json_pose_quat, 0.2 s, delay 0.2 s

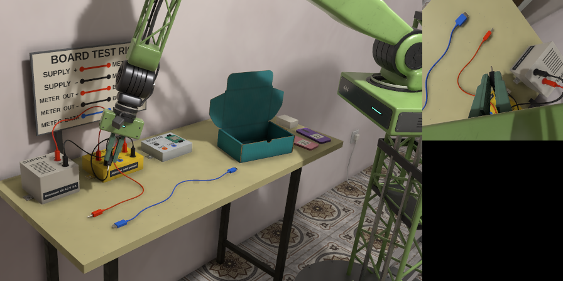R 924 93 909, 28 21 -94, 95 3 30, 10. Base. Camera 878 1272 1502, -18 -90 -40, -98 16 8
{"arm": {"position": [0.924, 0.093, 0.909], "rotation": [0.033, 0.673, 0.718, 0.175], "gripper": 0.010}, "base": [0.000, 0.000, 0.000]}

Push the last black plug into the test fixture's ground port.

{"arm": {"position": [0.892, 0.041, 0.909], "rotation": [0.100, 0.589, 0.797, 0.085], "gripper": 0.000}}
